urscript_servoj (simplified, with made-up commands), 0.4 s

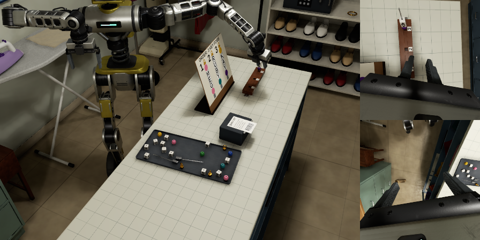R joints 118 29 -95 110 -64 90 -100, 357 -69 331, 0 0 -100, 0 100 0, 110. L joints 75 112 -97 75 -106 78 108, 89 755 153, -35 30 -89, 65 76 0, 30. Torso joints 473. Base. Camera 1669 393 1113, -77 -4 -64, -2 100 -4
right: servoj([2.0538, 0.5057, -1.6511, 1.9205, -1.1218, 1.5759, -1.7428])
right: rq_move(0)
left: servoj([1.3061, 1.9478, -1.6971, 1.3085, -1.8533, 1.3629, 1.8896])
left: rq_move(185)
set_torso([0.473])
set_base([0.000, 0.000, 0.0000])

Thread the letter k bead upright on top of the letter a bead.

left: servoj([1.2981, 1.9435, -1.6719, 1.3313, -1.8666, 1.3728, 1.8800])
set_base([0.000, 0.000, -0.0001])
